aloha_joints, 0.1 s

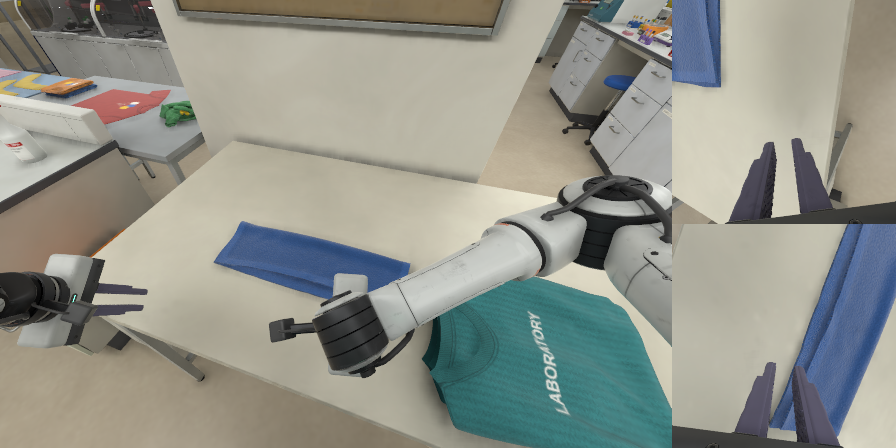R joints 80 13 -106 123 -133 93 28, 376 -23 881, 46 -4 -89, 88 -7 47, 20. L joints 77 94 -102 124 -122 46 -51, 411 408 881, 46 -3 -89, -88 7 -46, 20. Torso joints 401. Base. Head 0 46. Camera 151 0 1371, 70 0 -72, 0 -100 0
[1.345, 1.638, -1.780, 2.173, -2.135, 0.805, -0.894, 0.15, 1.402, 0.231, -1.852, 2.140, -2.315, 1.623, 0.492, 0.16, 0.401, 0.000, 0.000, 0.000, 0.000, 0.801]

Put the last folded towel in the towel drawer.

[1.349, 1.643, -1.773, 2.180, -2.121, 0.816, -0.906, 0.15, 1.417, 0.231, -1.845, 2.120, -2.289, 1.599, 0.435, 0.43, 0.401, 0.000, 0.000, 0.000, 0.000, 0.801]
